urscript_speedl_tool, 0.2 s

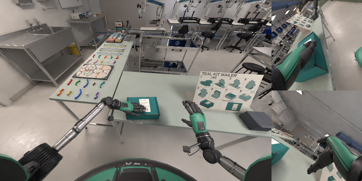R 289 480 282, -8 52 85, -5 -85 52, 96, tips 15 -12 123, 21 105 124, 4 107 126, -13 107 122, -28 104 103. L -34 604 329, 17 99 4, -97 17 -14, 32, tips 55 -104 74, 27 -145 95, -2 -157 97, -18 -147 95, -39 -122 87. Base. Head 0 45. Camera 1427, 0 72 69, 100 0 0

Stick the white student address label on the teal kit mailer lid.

speedl(in_tool([-0.009, -0.002, -0.001, 0.00, 0.00, 0.00]), a=5) # right
rq_move(0) # right
set_thumb([0.000, 0.000, 0.000]) # right
set_index([0.000, 0.000, 0.000]) # right
set_middle([0.000, 0.000, 0.000]) # right
set_ring([0.000, 0.000, 0.000]) # right
set_little([0.000, 0.000, 0.000]) # right
speedl(in_tool([-0.001, 0.002, 0.007, 0.00, 0.00, 0.00]), a=5) # left
rq_move(207) # left
set_thumb([0.000, 0.000, 0.000]) # left
set_index([0.000, 0.000, 0.000]) # left
set_middle([0.012, -0.004, -0.004]) # left
set_ring([0.000, 0.000, 0.000]) # left
set_little([0.000, 0.000, 0.000]) # left
set_base([0.000, 0.000, 0.00])
set_head([0.00, 0.00])
